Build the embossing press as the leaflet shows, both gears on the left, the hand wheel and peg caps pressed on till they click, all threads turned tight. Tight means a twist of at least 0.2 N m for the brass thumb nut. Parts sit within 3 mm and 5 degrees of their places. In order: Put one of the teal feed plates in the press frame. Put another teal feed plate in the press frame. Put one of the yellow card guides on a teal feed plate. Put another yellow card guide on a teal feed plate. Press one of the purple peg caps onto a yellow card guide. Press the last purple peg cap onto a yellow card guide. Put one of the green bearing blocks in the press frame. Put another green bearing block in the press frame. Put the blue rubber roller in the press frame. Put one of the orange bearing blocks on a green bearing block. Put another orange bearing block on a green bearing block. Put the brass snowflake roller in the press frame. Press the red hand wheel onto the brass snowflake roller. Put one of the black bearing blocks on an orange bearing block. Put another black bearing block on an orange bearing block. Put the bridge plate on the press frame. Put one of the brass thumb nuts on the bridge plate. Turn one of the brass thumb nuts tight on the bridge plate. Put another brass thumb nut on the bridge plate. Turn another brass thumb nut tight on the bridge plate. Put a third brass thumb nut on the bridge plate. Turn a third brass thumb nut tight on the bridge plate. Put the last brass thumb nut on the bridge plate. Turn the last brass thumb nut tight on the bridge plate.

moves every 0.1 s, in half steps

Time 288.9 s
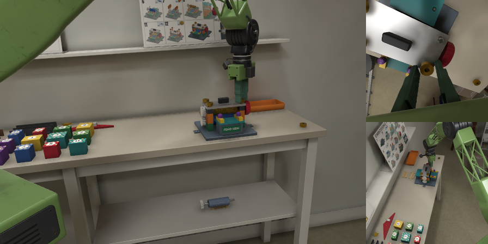C519 R553575500500600500561500579031e499431437

R500500500500420500500
R500500500500420500500
R500500500501420502500
R500500500501420502500
R500500500500422500469
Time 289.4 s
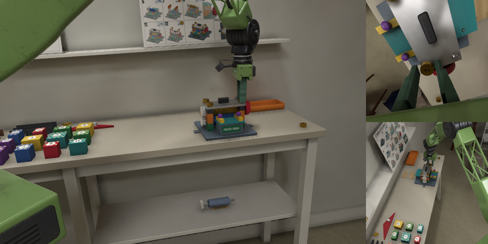C519 R553575500500600500490500599031e499431437

R500500500500442500500
R500500500500474500500
hold
hold
hold
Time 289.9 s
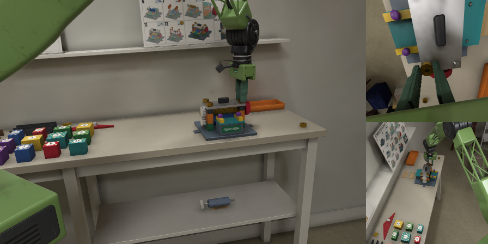C519 R553575500500600500471500596023e499431437

R500500500500534500500
R500500500500568500500
R500500500500580500500
R500500500500582500500
R500500500500582500500
